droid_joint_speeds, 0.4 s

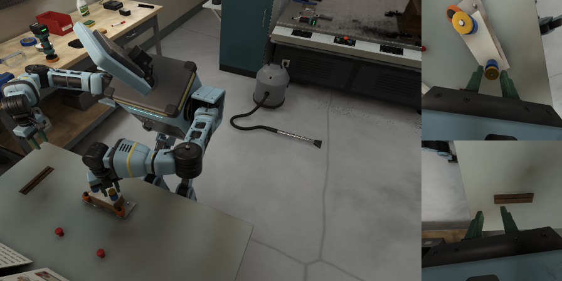R joints 141 69 -96 112 102 -100 -56, 446 -367 172, -1 0 -100, 99 17 -1, 37. L joints 130 17 -94 94 -81 89 125, 500 32 120, 1 0 -100, -76 65 -1, 37. Torso joints 362. Base. Camera 895 610 994, -65 -27 -71, -39 92 1

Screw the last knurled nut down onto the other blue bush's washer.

[0.00, 0.00, 0.00, 0.00, 0.00, 0.00, 0.00, 0.66, 0.01, 0.00, -0.01, 0.00, 0.00, -0.01, 0.32, 0.66, 0.000, 0.000, 0.000, 0.000]
